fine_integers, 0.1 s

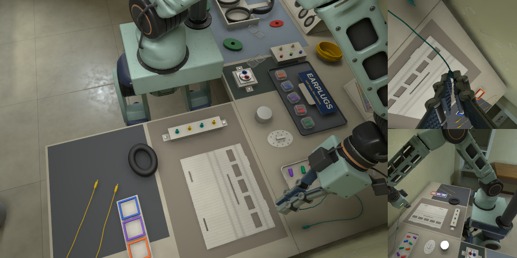R 516 169 961, 16 -49 -86, 85 -38 37, 6. Base. Camera 579 -82 1561, -44 15 -88, 27 96 3
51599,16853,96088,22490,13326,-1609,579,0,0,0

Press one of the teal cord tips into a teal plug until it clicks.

51179,12476,100058,23048,11313,240,356,-4,-5,1
